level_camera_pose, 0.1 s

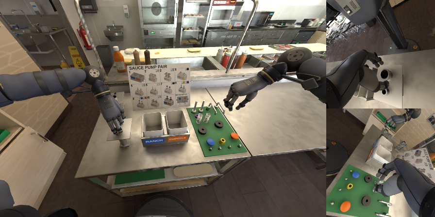R 309 329 339, 0 100 0, -100 0 0, 19, tips 15 29 125, 24 64 125, 6 64 125, -10 40 66, -22 39 60. L -216 398 289, -1 100 0, -61 0 80, 50, tips 15 -14 124, 24 -79 125, 6 -79 125, -10 -40 66, -22 -39 60. Base. Camera 563, 0 71 71, 100 0 0
R577582335500600500400500500019t500500500i500500500m500500500r500500500l500500500 L446600322499600500439500580050t500500500i500500500m500500500r500500500l500500500 B500500500

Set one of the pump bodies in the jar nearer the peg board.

Ri500501500 L447601323499600500440500580050i500499500
